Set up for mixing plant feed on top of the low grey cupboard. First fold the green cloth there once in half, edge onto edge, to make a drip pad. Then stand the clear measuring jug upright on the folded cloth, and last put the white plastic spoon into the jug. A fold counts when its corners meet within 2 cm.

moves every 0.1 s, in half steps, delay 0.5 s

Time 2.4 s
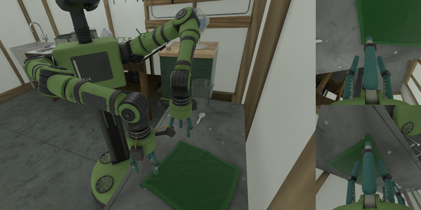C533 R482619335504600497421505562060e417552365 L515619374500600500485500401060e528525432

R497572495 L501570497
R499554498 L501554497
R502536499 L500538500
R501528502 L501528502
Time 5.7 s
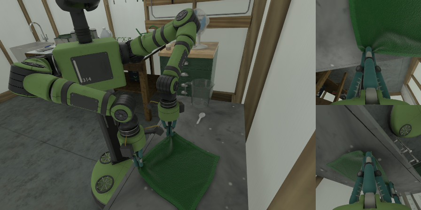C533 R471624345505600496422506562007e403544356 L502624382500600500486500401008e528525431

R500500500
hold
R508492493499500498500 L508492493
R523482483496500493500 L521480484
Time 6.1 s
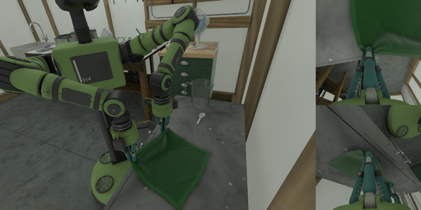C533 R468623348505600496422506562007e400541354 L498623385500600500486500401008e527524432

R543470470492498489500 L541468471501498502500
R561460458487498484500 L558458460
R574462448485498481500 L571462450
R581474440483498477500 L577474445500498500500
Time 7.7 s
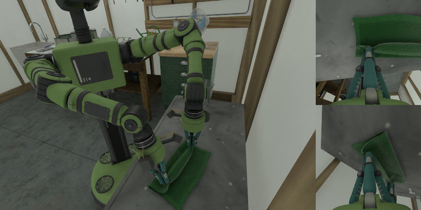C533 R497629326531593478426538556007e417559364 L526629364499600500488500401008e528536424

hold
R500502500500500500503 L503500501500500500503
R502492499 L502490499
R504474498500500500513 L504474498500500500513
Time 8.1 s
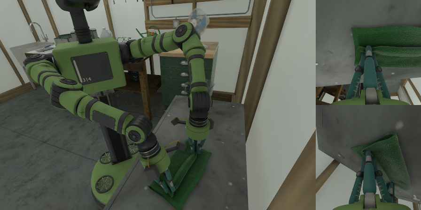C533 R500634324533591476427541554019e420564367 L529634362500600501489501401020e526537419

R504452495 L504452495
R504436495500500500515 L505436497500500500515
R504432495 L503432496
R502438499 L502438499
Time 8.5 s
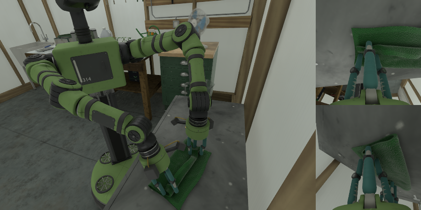C533 R500634324534591476427541554037e419564367 L529633362500600500489500401037e526537419

R500456500 L500458500
R500476500 L500478500
L500494500
hold
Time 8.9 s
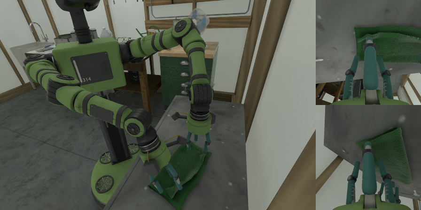C533 R501624323534591476427542554062e419559366 L530624361500600500489500401062e526532422

hold
R498500501501500502500 L502498504
R487496500504500503500 L507490521500498500500
R473492501506502506496 L516480546498496501497
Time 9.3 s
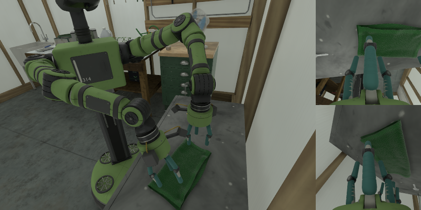C533 R501618324534591476427541554062e418555365 L529618361500600500489500401062e525529424

R456484499507504508500 L527468574499494503500
R445480503508504511497 L534460596499490503500
R436478500509504513500 L539454609499490503500
R435478501512504514497 L539454613499488503500
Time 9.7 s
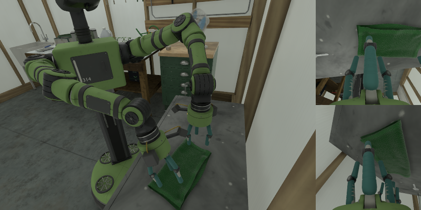C533 R500618324533591477426540554062e418555366 L530618362500600500489500401062e526529424

R435478501512506514500 L540454612499490503500
R436478500512506514500e464466483 L540454612499488503497
R439480501511506512500 L541454614501488502500
R441482500511504512497 L539458613501488502497
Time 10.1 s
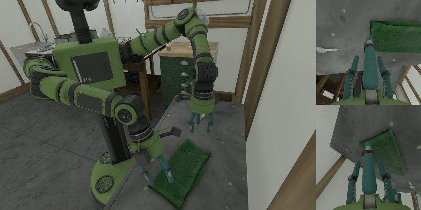C533 R491615324527594480426534558056e412550360 L535611377499600499494499400059e531525441

R451484502508504511500 L533468598501492502500e510578611
R462488500507502510500 L527478579501494502500
R470490500507502508500 L524484565503494501500e498552560
R472492499507502508500 L524488565503494501500e480492552
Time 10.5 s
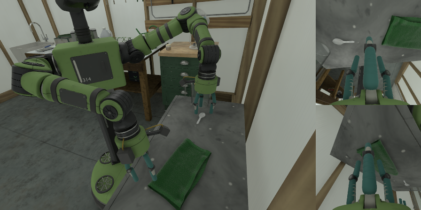C533 R480612324519597486425524562053e405544357 L542603397497600497501497400056e535527465

R465488498506504506500 L529486582503492501500e460438556
R457486501506504506504 L536486604501492502500
R453484501507504508500 L542490619501490502500
R455484502507502508500 L542496623499490503500
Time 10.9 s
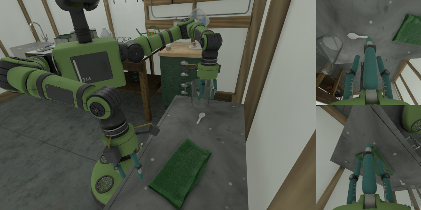C533 R473609324513599490425516565050e401542355 L548598412496600496506496400055e536540483

R460486501507502508500 L544500624499490503500
R462486500507502508504 L545502621499490503500
R462488500507502508500 L543500620501490502500
R463488499505502509500 L541500617501490502500
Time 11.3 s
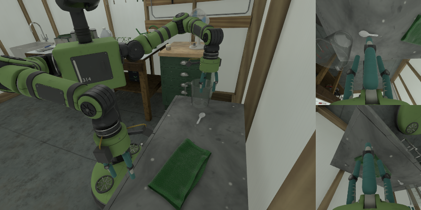C533 R466607324509599494426511567054e397539353 L553596428495600496510497401055e528529494

R468490499505502509500 L535500602501492502500
R475492500504502507500 L528500581501494502500
R485494501 L517500548500496500500
R493498499 L510500522
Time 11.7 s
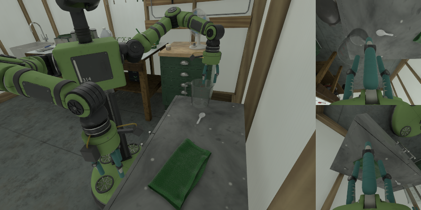C533 R459604324504600498427505568058e392537352 L561596449494600494516495401055e519524504

hold
hold
hold
hold
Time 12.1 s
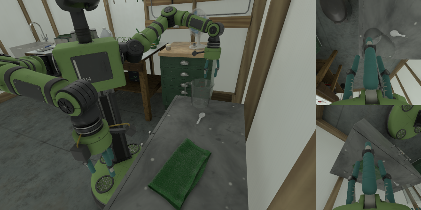C533 R454603324500600500427500569058e390536352 L566596465493600494520496402055e514524508

hold
L498518501500500500497
L496538502
L496560500501500502491
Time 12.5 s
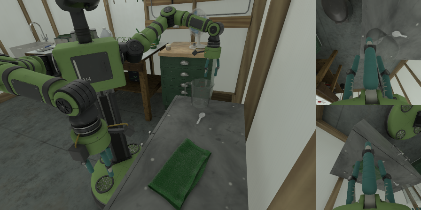C533 R454603324500600500428500569058e390536352 L567596466494600494521495402055e514524508

L495566498500500500486
L496562497
L496548497
L497528499
hold
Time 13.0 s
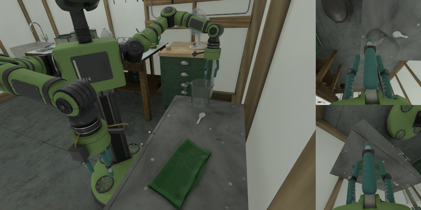C533 R453603324500600500428500569058e390536352 L566600466493600494521495402049e515526508

L500504500
L500500500500500500486
hold
L500500500
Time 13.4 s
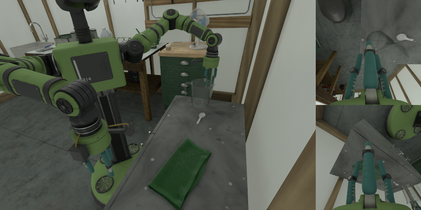C533 R454603324500600500428500569058e390536352 L566610465493600494521496402038e517528508

hold
L500500500500500500483
hold
hold
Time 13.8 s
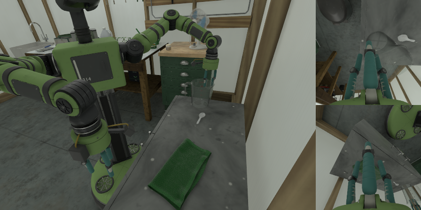C533 R453603324500600500428500569058e390536352 L565611465493600494521496402034e517528508

hold
L500498500
L500492500500500500497
L500482500
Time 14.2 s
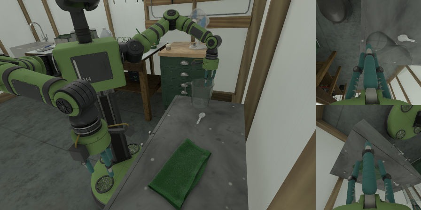C533 R453603324500600500428500569058e390536352 L565611465493600494521496402007e517528508

L500468500
L500458500
L500452500
L500456500
L499472498
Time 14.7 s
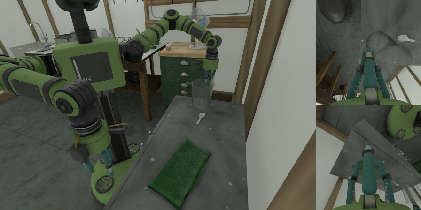C533 R454603324500600500428500569058e390536352 L565611465494600494521496402006e517528508

hold
hold
hold
L492496477
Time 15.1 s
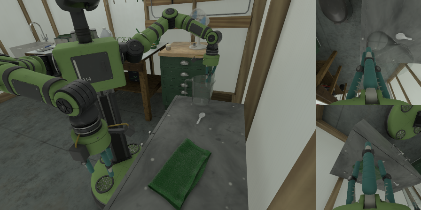C533 R454603324500600500428500569058e390536352 L565604465494600494521496402006e515526508

L482494450
L468492415
L461492394
L455490379499500503500
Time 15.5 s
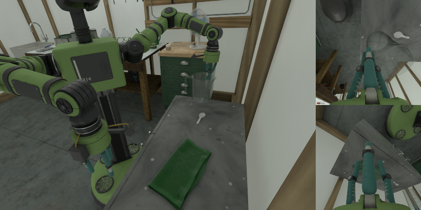C533 R454603324500600500428500569058e390536352 L565601465494600494521496402006e515525508

L455490374
L454490373
L453492375
L455492379
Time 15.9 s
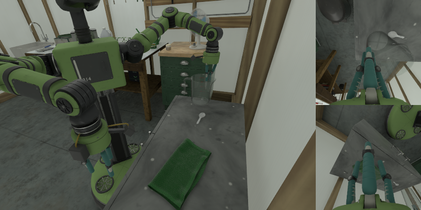C533 R454603324500600500428500569058e390536352 L562600456494600494521496402006e516525507

L457494382
L464494401e556608435
L476496431e545634448
L487496455
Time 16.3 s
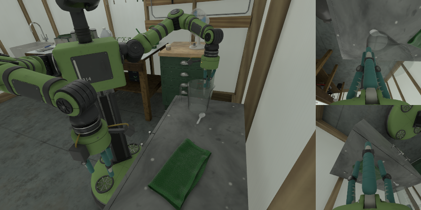C533 R454603324500600500428500569058e390536352 L553599431493600495521496402006e526529496

L488496461
L485496456
L484496454
L477496440
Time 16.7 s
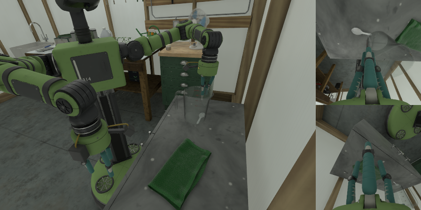C533 R454603324500600500428500569058e390536352 L546598413493600495521497402006e536546485

L468496415e502530403
L458498389e501514384
L455498374e496496379
L453500371e487496380
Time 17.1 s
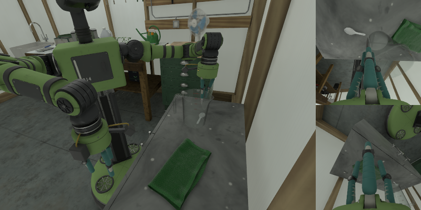C533 R454603324500600500428500569058e390536352 L544598406493600494521496402006e539569473

L453500371e477496378
L452502374
L453502375
L459510386
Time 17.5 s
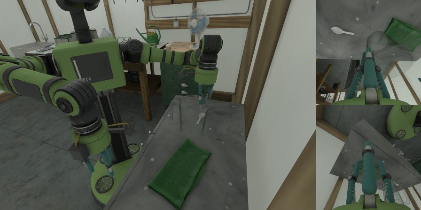C533 R454603324500600500427500569058e390536352 L538598389493600495521496402006e539573454

L466524407
L477540437
L490550469
L497552490
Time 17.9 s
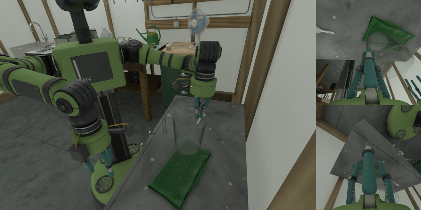C533 R454603324500600500428500569058e390536352 L530598367493600495521497402006e534572432

L500542500
L501526502
hold
hold
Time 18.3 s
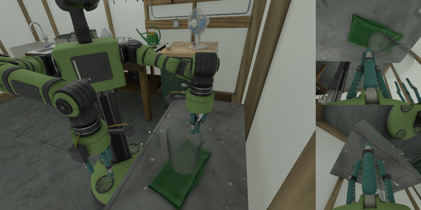C533 R453603324500600500428500569058e390536352 L525603354493600495521496402006e528573421

hold
L500502500
hold
hold
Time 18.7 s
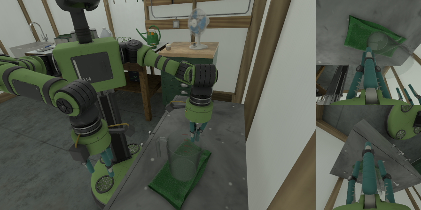C533 R454603324500600500428500569058e390536352 L525609354493600494521496402006e528576423

L500502500500500500534
hold
hold
hold
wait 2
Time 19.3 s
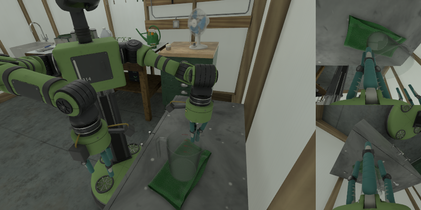C533 R453603324500600500428500569058e390536352 L525609354493600494521496402006e528576423

L500496500
L501478502e506480499
L504454503e511460499
L506432506e515440499
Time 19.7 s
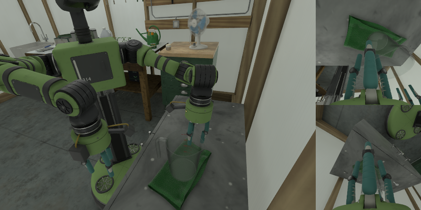C533 R454603324500600500428500569058e390536352 L525609354493600494521496402040e528576423

L508424514502502499500e516434505
L513442536508512498500e521436518
L519466560515526494497e524446532
L522490579519534494500e528456547
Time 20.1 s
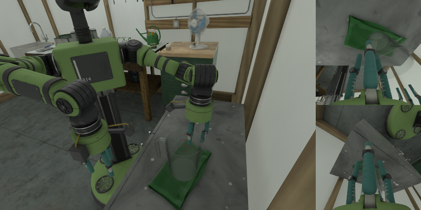C533 R454603324500600500428500569058e390536352 L525607354493600494521496402040e529574423

L523498585521538493497e526464552
L523504588521536493500e525466555
Re498498501 L524508587521538493500e521468555
L524516587521536493500e518470558
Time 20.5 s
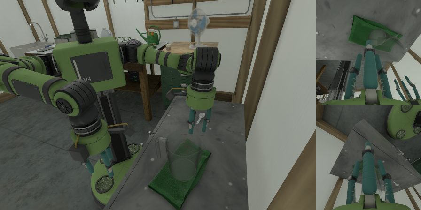C533 R453603324500600500428500569058e390536352 L526596358494600497517498401040e532563426

L524526587521536493500e517476561
L525540591519534494500e516484567
L527554597518532495497e515498569
L528568598518530495500e512510573
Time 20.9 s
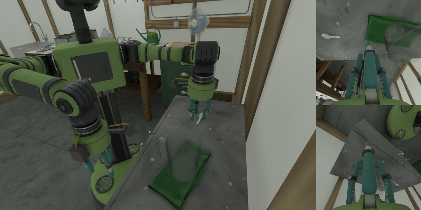C533 R454603324500600500428500569058e390536352 L531596372500600510495510401035e537556435

L527576597516528496500
L525582593515526494500
L525580589515526494500
L520570575513522495500
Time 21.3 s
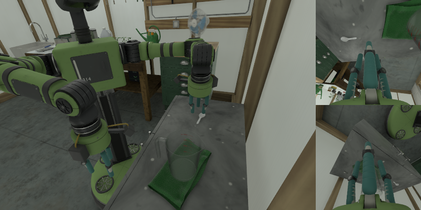C533 R454603324500600500428500569058e390536352 L535601388507597521474522406035e540553447

L516554559510518497500
L509532534
L504514516
hold
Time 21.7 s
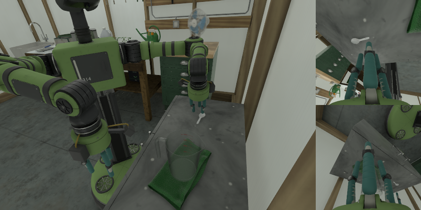C533 R454603324500600500428500569058e390536352 L540614405515595528459532414032e541557460

L500500500502500499500
hold
hold
L505524497500498500496
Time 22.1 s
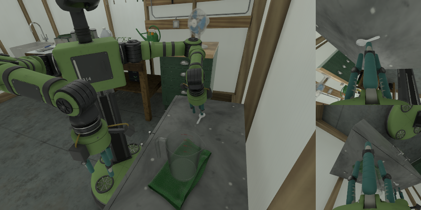C533 R454603324500600500428500569058e390536352 L542623415519593532452537421032e541559465

L507546496
L510566497
L505566497500498500500
L504554498
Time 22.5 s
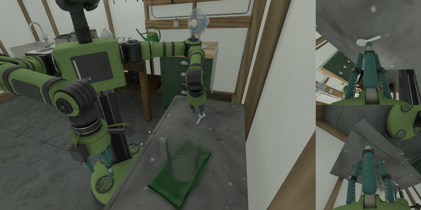C533 R454603324500600500428500569058e390536352 L542623415520593532452538421032e541559465

L500538500
L500522500
L500510500498500501479
L500512500
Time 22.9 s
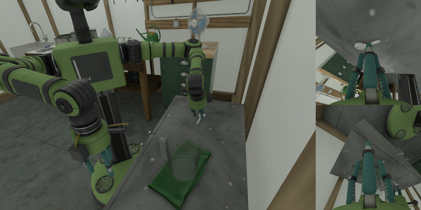C533 R454603324500600500428500569058e390536352 L544631415519592533453538421028e541561463

L503512501
hold
hold
hold
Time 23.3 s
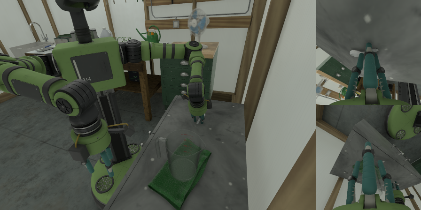C533 R453602324500600500428500569058e390536352 L544637414520592533453538420028e541563462

hold
L503502501
L503492501
L503474501
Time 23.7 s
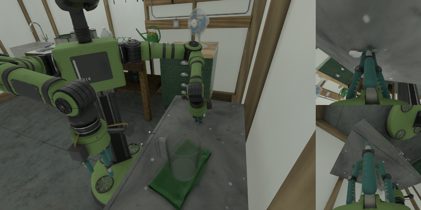C533 R453603324500600500428500569058e390536352 L544637414519593532453537420012e541563462

L500456500
L498444501
L498444501
L500462500
L502482499
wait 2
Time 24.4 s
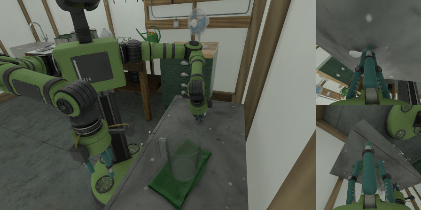C533 R454603324500600500428500569058e390536352 L544633414519593532453537420012e541561464

hold
hold
hold
hold
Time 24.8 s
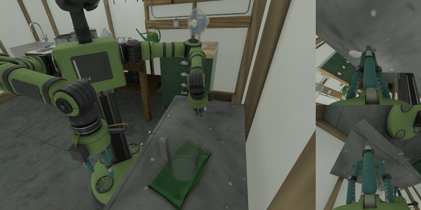C533 R454603324500600500428500569058e390536352 L544627414519593532453537420012e541560464

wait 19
L493482483495500503500
L484462463489500506500
L474436439482498510500
L466420425479498511500e503476471
L463410415475498513500e499472464
L461406412474498514500e498468462
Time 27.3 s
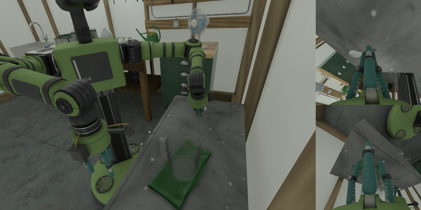C533 R454603324500600500428500569058e390536352 L544627414519593532453537420012e541560464

L461408412474498514500
L460410410474498514500
L460414406474498514500
L457424400474498514500
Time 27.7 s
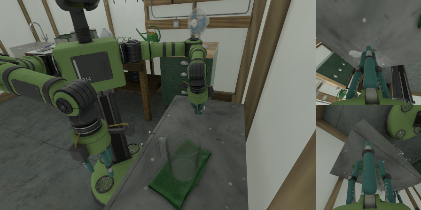C533 R454603324500600500428500569058e390536352 L538613402512597520452524416012e541556460

L453438392474498514500
L450452386474500514500
L449468380475500513500
L448478378477498512500
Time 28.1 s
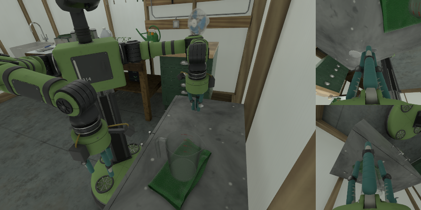C533 R454603324500600500428500569058e390536352 L531597386503600505452506413012e540552452

L448488378477498512500e470494420
L450490382477498512500e469492430
L458494398480498509500e470496437
L465494419483498507500
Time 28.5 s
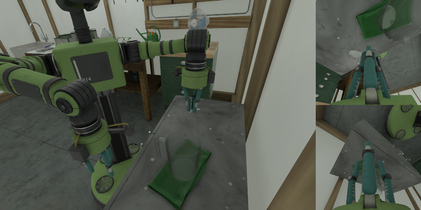C533 R454603324500600500428500569058e390536352 L524588369496600491452490413012e538549442

L480498451
L493500479
L500500496
hold
